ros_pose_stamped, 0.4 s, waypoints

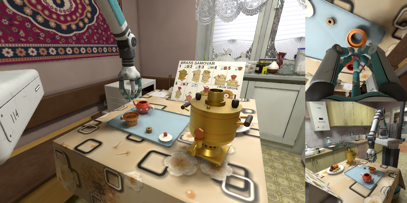R 484 355 913, 1 3 -100, 7 100 3, 24, tips 0 -20 146, 19 -6 146, 12 17 147, -12 16 147, -19 -6 147. Base. Camera 249 -301 1135, 45 82 -35, 87 -49 -3
pose: {position: {x: 0.4841, y: 0.3548, z: 0.9133}, orientation: {x: 0.034, y: 0.999, z: 0.014, w: 0.002}}
gripper: {position: 0.0243}
thumb: {thumb_x: 0.0000, thumb_y: -0.0202, thumb_z: 0.1465}
index: {index_x: 0.0188, index_y: -0.0064, index_z: 0.1463}
middle: {middle_x: 0.0118, middle_y: 0.0165, middle_z: 0.1468}
ring: {ring_x: -0.0117, ring_y: 0.0163, ring_z: 0.1466}
little: {little_x: -0.0192, little_y: -0.0063, little_z: 0.1466}
base: {forward: 0.0000, left: 0.0000, turn_left: 0.000}

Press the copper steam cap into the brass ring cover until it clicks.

pose: {position: {x: 0.4430, y: 0.4404, z: 0.8292}, orientation: {x: 0.127, y: 0.992, z: 0.023, w: 0.002}}
thumb: {thumb_x: 0.0000, thumb_y: -0.0209, thumb_z: 0.1470}
index: {index_x: 0.0195, index_y: -0.0061, index_z: 0.1471}
middle: {middle_x: 0.0123, middle_y: 0.0163, middle_z: 0.1471}
ring: {ring_x: -0.0121, ring_y: 0.0161, ring_z: 0.1468}
little: {little_x: -0.0195, little_y: -0.0067, little_z: 0.1472}
base: {forward: 0.0002, left: -0.0001, turn_left: 0.000}
